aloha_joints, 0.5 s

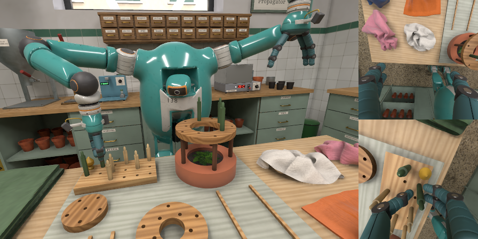R joints 78 89 -85 124 -91 69 32, 346 -329 887, -3 0 -100, -94 -34 3, 19, tips 0 -18 146, 12 18 147, -12 18 146. L joints 98 92 -60 110 -66 106 -45, 370 337 1158, 0 0 -100, 0 -100 0, 126, tips 0 75 145, 12 -74 147, -12 -74 147. Torso joints 480. Base. Camera 900 -151 1160, -94 17 -30, 19 98 -4
[1.719, 1.611, -1.050, 1.923, -1.146, 1.855, -0.778, 1.00, 0.000, 0.075, 0.145, 0.012, -0.074, 0.147, -0.012, -0.074, 0.147, 1.364, 1.562, -1.482, 2.170, -1.593, 1.207, 0.556, 0.15, 0.000, -0.018, 0.146, 0.012, 0.018, 0.147, -0.012, 0.018, 0.146, 0.480, 0.000, 0.000, 0.000]

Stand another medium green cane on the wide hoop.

[1.719, 1.611, -1.050, 1.923, -1.146, 1.855, -0.777, 1.00, 0.000, 0.075, 0.145, 0.012, -0.074, 0.147, -0.012, -0.074, 0.147, 1.364, 1.562, -1.481, 2.170, -1.592, 1.207, 0.556, 0.00, 0.000, -0.007, 0.146, 0.012, 0.007, 0.147, -0.012, 0.008, 0.147, 0.480, 0.000, 0.000, 0.000]
